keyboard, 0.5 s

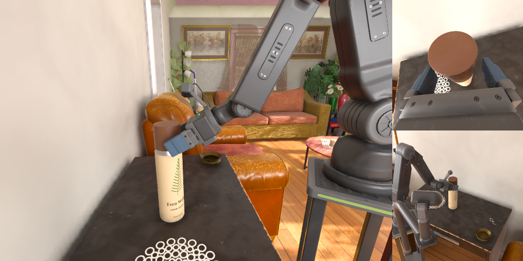R -54 153 444, -86 51 5, 6 0 100, 94. Camera 385, 0 27 96, 100 1 0

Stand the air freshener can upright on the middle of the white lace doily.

> a17 f41 w2 i1 j19
